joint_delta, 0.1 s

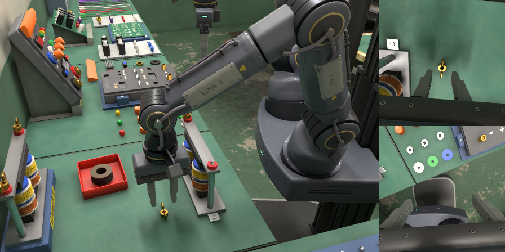R joints -26 9 7 98 -18 84 36, 360 -112 233, 0 0 -100, 0 -100 0, 110. L joints 10 23 -7 97 -20 56 102, 450 357 55, 0 0 -100, 95 31 0, 35. Torso joints 397. Base. Camera 378 906 604, 2 -84 -55, -100 -2 0

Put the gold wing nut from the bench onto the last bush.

L502504499503500492500500 B500500500
